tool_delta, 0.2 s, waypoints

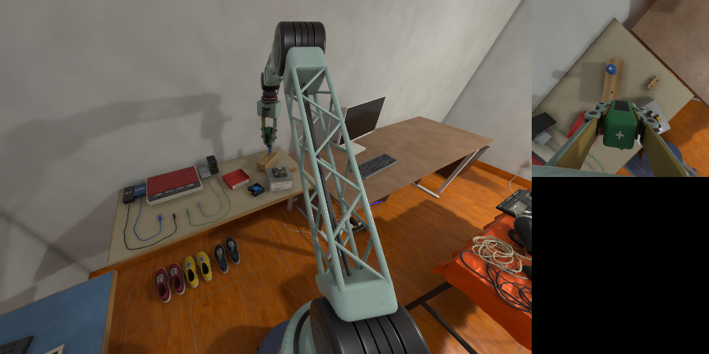R 20 543 1029, 0 100 1, 88 1 -47, 41. Camera 795, 0 64 77, 100 0 0

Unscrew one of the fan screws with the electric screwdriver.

R484554479499499499490
